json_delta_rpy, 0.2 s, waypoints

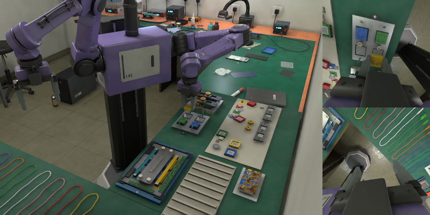R 365 -459 1090, 0 0 -100, 0 -100 0, 94. L 332 140 876, 0 1 -100, -82 -57 -1, 33. Base. Camera 1260 -489 1563, -75 40 -53, 47 88 -1

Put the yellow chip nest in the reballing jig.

{"right": {"position": {"x": 0.2, "y": -0.1, "z": -0.1}}, "left": {"position": {"x": -4.7, "y": -1.3, "z": -1.8}, "rotation": {"roll": 0.0, "pitch": 0.3, "yaw": -0.5}, "grip": 0.31}}
